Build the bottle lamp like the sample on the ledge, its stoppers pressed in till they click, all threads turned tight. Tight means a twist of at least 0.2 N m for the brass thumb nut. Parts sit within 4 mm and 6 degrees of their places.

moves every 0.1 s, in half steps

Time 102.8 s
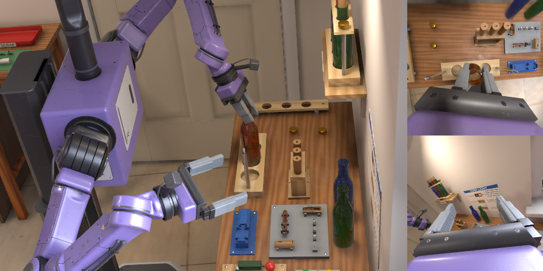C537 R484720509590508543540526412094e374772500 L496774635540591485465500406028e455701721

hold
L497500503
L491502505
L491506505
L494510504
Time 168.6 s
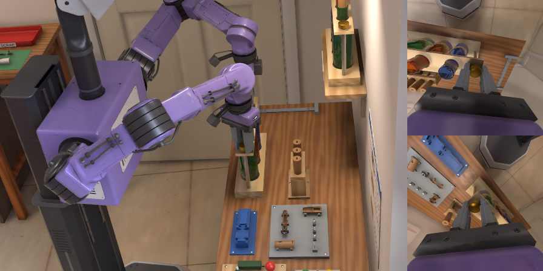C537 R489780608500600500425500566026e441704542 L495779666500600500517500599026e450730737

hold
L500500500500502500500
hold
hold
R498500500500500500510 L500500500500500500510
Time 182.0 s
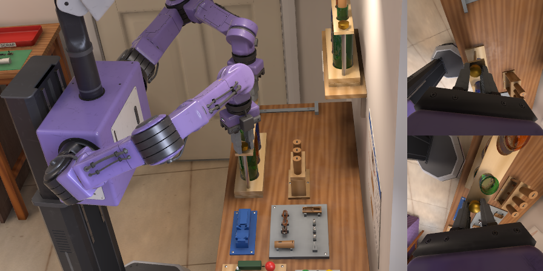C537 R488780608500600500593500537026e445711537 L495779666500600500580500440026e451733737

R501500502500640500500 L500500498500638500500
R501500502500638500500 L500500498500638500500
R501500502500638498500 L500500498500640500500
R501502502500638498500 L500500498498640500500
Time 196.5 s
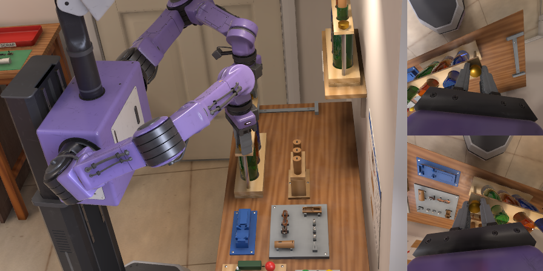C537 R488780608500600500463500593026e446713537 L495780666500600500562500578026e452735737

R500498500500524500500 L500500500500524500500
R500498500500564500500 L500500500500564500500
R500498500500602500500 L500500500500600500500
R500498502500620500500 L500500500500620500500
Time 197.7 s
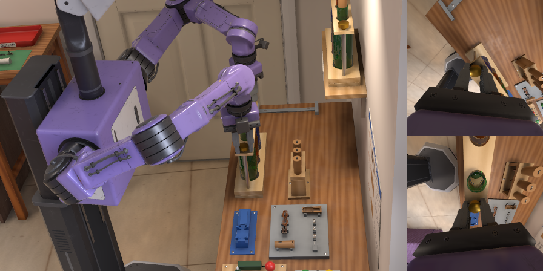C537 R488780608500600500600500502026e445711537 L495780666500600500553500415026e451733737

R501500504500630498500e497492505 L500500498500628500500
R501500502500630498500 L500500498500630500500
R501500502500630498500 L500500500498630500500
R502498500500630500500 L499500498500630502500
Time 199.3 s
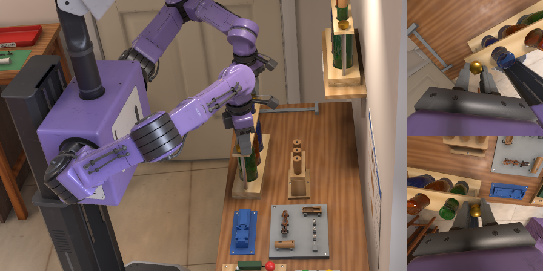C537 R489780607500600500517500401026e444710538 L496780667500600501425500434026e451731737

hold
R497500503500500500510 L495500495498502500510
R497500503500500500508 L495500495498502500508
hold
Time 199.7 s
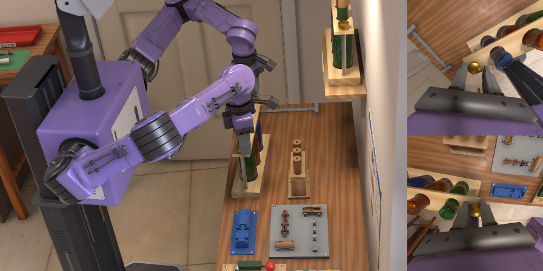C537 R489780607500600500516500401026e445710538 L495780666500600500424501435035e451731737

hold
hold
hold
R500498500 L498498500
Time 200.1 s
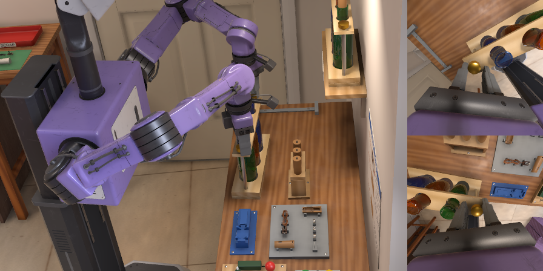C537 R488780608500600500517500401034e445710538 L495780666500600500424500435034e451732737

R500492500 L498492500
R500482500 L500482500
R502466500502498499500 L501464502498498500500
R508454502503494497506 L504448509497496497500
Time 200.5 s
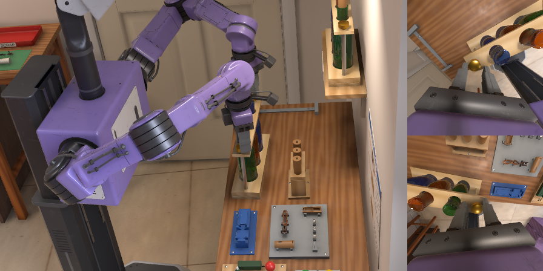C537 R489777608500600500517500401035e444709538 L495776667500600499425500434034e450731737

R520458503504486493500 L513444522494490492500
R533472508507480489500 L522448536489484485500
R545490511510472484500 L530460551486478480500
R552504513511468480500 L536470561483474477500
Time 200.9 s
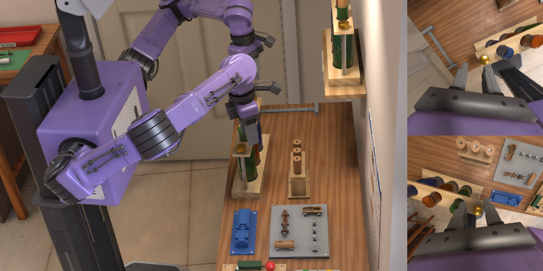C537 R495772609507600505530503405040e443708538 L499768673510599493431502427034e446734740

R557512512512464478500 L540474564481472477500
R559516513512464478500 L541476566482470475500
R558516515514462479500 L541476566482470475500
R558516515514464479500 L539476566482470475500
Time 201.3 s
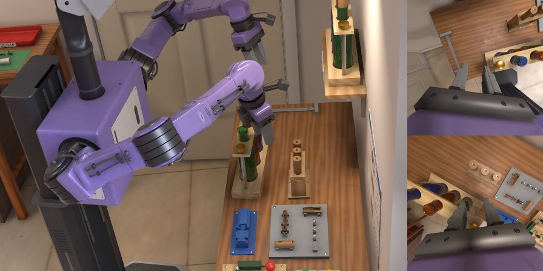C537 R505775612517597515551504414040e446713536 L506763685526595485446501416034e438745745

R558516517514462479500 L533478558485474480500
R558516517514464479500 L528482546488480483500
R558516517514464479500 L519488530493486488500
R554518516511464480500 L510494517496492493500
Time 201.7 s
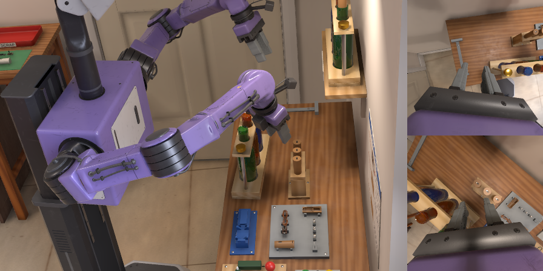C537 R514778615524593527569503427040e448719535 L511761692537591482456500410034e433752746

R549520517511468482500 L504498507
R543522519510472484500
R533524517507480487500
R522522512504488493500
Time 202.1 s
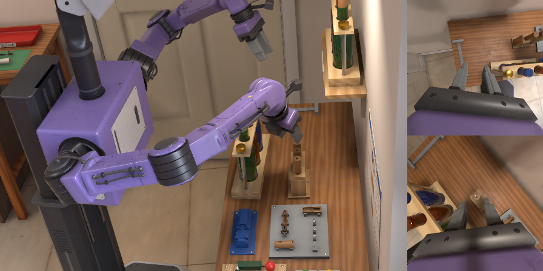C537 R522782618527589536580500439040e451726535 L511761693538591482457500410034e432753746

R513516507
hold
R501504502
hold
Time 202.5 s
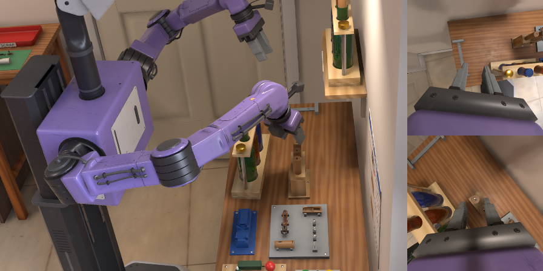C537 R523783619527589536580500440040e452728536 L511761693538591482457500410034e432753746

hold
hold
R501506502
R504516507
R509532513
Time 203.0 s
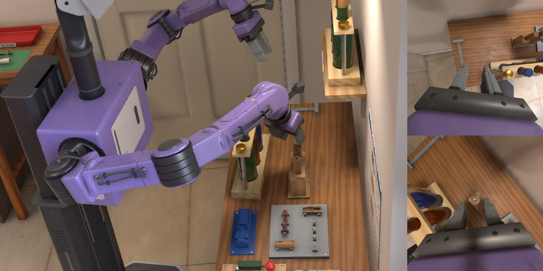C537 R523785619527589536580500440040e452728537 L511760693538591482457500410034e432753746

R515544516502500499500
R514546518
R513538516
R506524510
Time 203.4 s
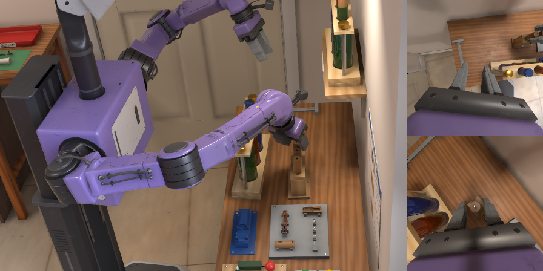C537 R526792622527589537580500440040e454733540 L511761693538591482457500410034e432753746

R503512505
hold
hold
hold
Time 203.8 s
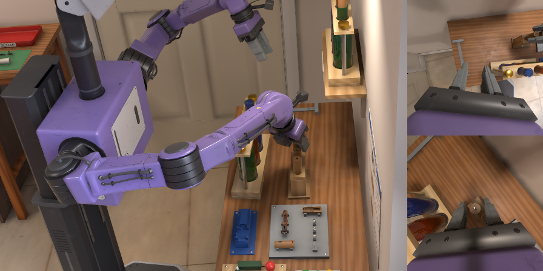C537 R526793623528589537580500440040e455734540 L511761693538591482457500410034e432753746

R500500500500500500460
hold
hold
hold
R500494500
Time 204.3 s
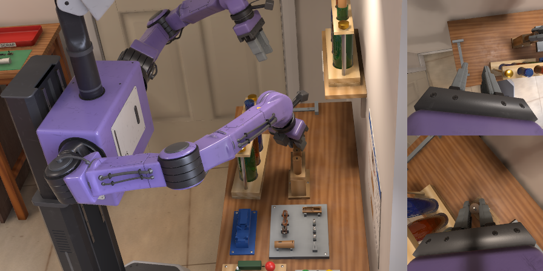C537 R526793623528589537580500440021e455734540 L511761693538591482457500410034e432753746

R500482500
R500460500
R500434500
R500412498
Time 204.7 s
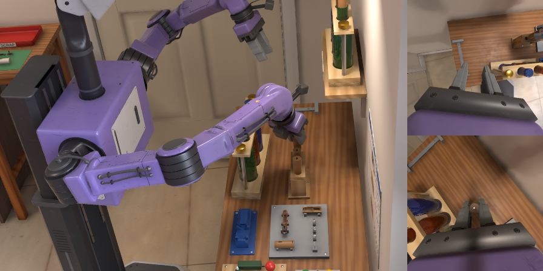C537 R526786623528589537580500440021e454731540 L511761693538591482457500410034e432753746

R499400498
R498410500
R498436500
R500466502
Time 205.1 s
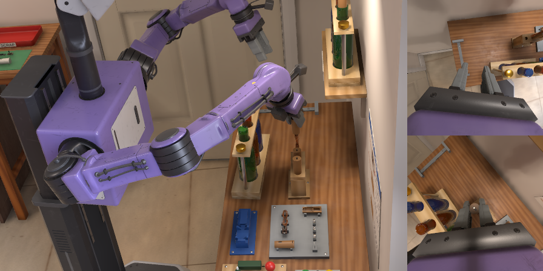C537 R526772623528589537580500440021e452724541 L511761693538591482457500410034e432753746

R500484500
hold
hold
hold
R497496505e498490508
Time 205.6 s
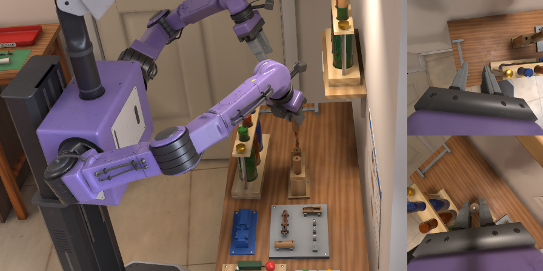C537 R526771623528589537580500440021e452724541 L511761693538591482457500410034e432753746

R493488513
R481470528500502500500
R466454543 L500498500
R452440560500504500500
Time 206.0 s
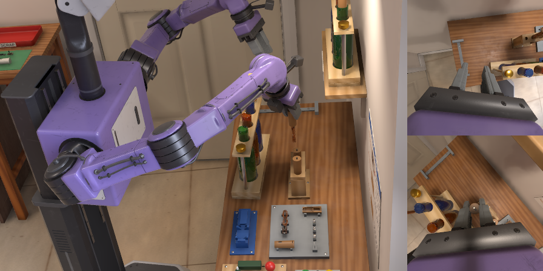C537 R523767627528589537580500440021e451720544 L511761693538591482457500410034e432753746

R441432570500504500500
R434430574500504500500
R429432575500504500500
R426434572500504500500
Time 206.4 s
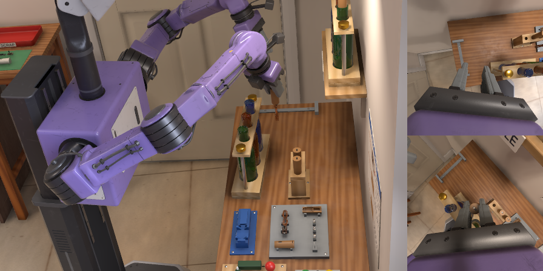C537 R512755639529589536578500438021e448713550 L511760693538591482457500410034e432753746

R425438570500506500500
R427448562
R437462554
R456480536501502502500
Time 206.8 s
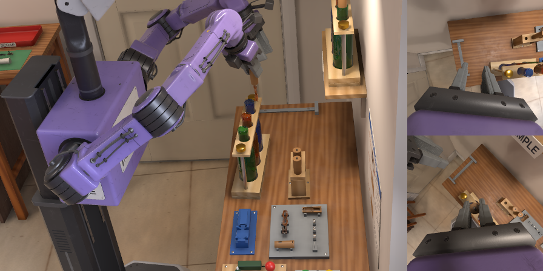C537 R500745650530589535576499436021e445706557 L511760693538591482457500410034e432753746

R472496522
hold
R495504503500500500500
hold
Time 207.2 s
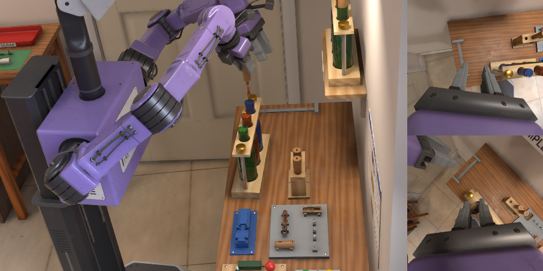C537 R496745653530589536576501435021e444705558 L511760693538591482457500410034e432753746

hold
hold
R500508500
R500516500
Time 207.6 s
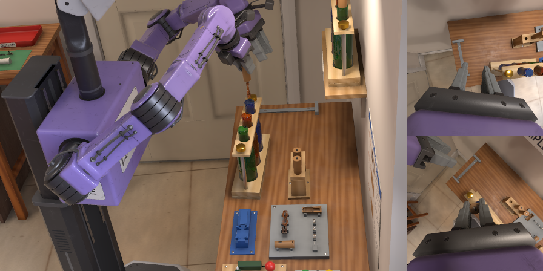C537 R496746653530589535576500435021e444705558 L511760693538591482457500410034e432753746

R498534500
R498552500500500502500
R500568500
R500576500
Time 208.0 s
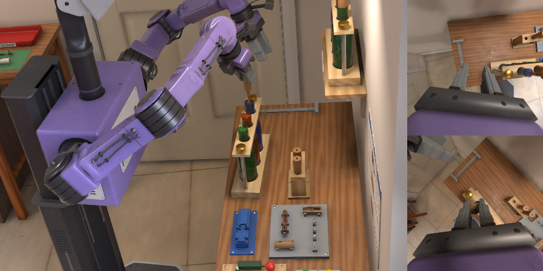C537 R496755653529589535576501435021e446708557 L511760693538591482457500410034e432753746

R500572500
R498560500
R498546500
R500542500
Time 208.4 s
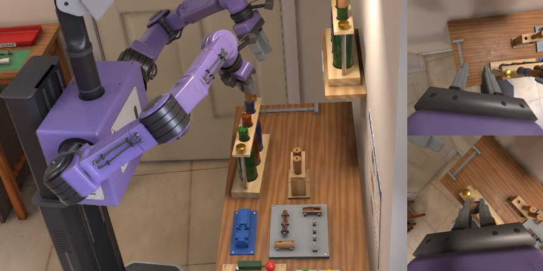C537 R496763653530588536576501435021e448712556 L511760693538591482457500410034e432753746

R502548500
R502552500
R502546500
R502540500e505506505
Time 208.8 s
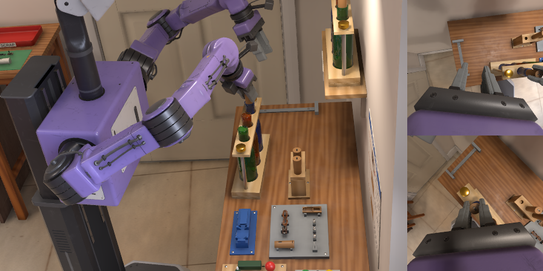C537 R496769653529589536576501435021e449714555 L511760693538591482457500410034e432753746

R502534500
R501526502
R501524502
hold
hold
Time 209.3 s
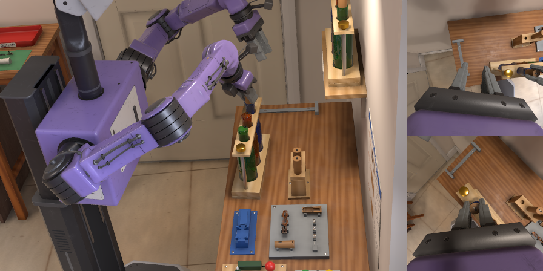C537 R496770653530588536576501435021e450714556 L511760693538591482457500410034e432753746

R502518500
R502512500
R502504500
R500496500
R500492500
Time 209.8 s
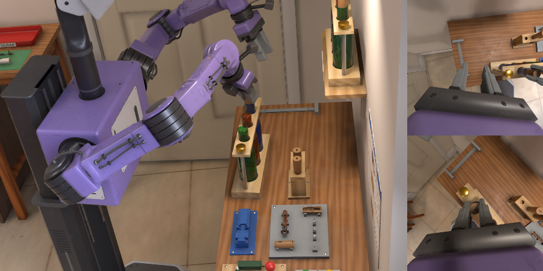C537 R496770653529589536576501435021e449714556 L511761693538591482457500410034e432753746

R498490500
hold
hold
hold
hold
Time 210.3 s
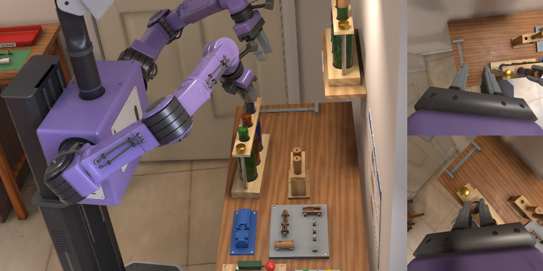C537 R496769653529589535576501435021e449713556 L511760693538591482457500410034e432753746

R500502500
R500504500
R500508500
R500506498500500500517
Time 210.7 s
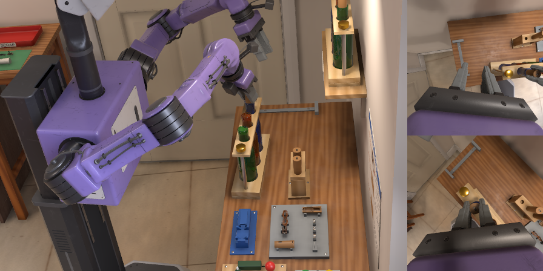C537 R496770653529589535576501435021e449713556 L511760693538591482457500410034e432753746

hold
hold
R498502500
R498500500
R498494500
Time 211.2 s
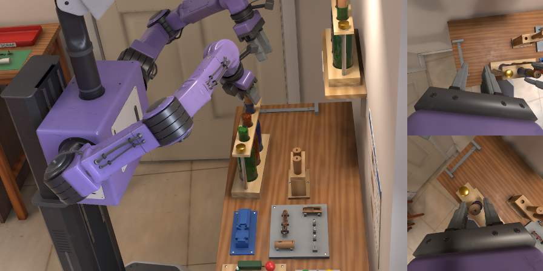C537 R496770653529589535576501435038e449713556 L511760693538591482457500410034e432753746

R499482498
R497460495
R498442491500500500503
R503440480
